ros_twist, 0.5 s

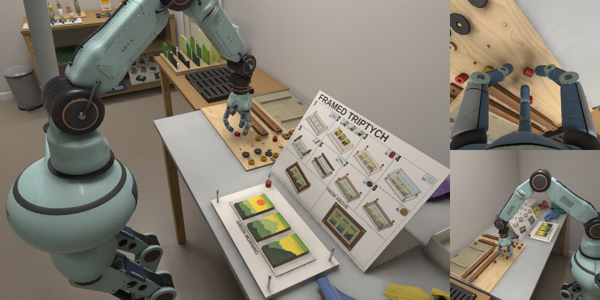R 492 112 849, -2 0 -100, -26 97 0, 42, tips 0 -32 150, 24 14 147, -23 13 147. Base. Camera 23 -776 1478, 34 73 -59, 91 -42 -1

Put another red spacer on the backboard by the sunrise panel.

twist: {linear: {x: 0.000, y: -0.001, z: 0.001}, angular: {x: 0.01, y: -0.01, z: 0.06}}
gripper: {position: 0.039}
thumb: {thumb_x: 0.000, thumb_y: 0.009, thumb_z: -0.004}
index: {index_x: 0.000, index_y: 0.000, index_z: 0.000}
middle: {middle_x: 0.000, middle_y: 0.000, middle_z: 0.000}
cmd_vel: {linear: {x: 0.000, y: 0.000}, angular: {z: 0.000}}
